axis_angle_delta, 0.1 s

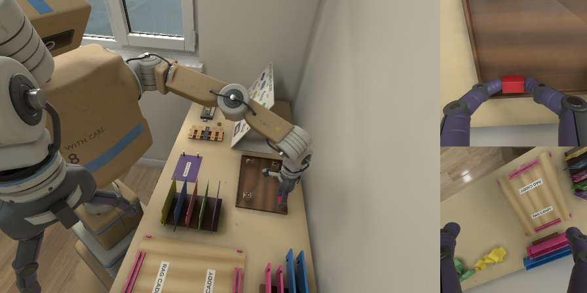R 388 -131 402, 0 0 -100, 0 100 0, 126, tips 0 -74 146, 0 74 147. L 515 401 30, 0 0 -100, -47 88 0, 25, tips 0 20 146, 0 -21 147. Base. Camera 620 -137 737, -43 59 -68, 79 61 4

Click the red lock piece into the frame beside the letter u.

right position: 0.0 0.0 0.0; rotation: 0.77 -0.63 -0.10 0.1
left position: 0.0 0.0 0.0; gripper: 0.9; thumb: 0.0 -0.8 -0.4; index: 0.0 1.5 -0.6
base: 0.0 0.0 0.0
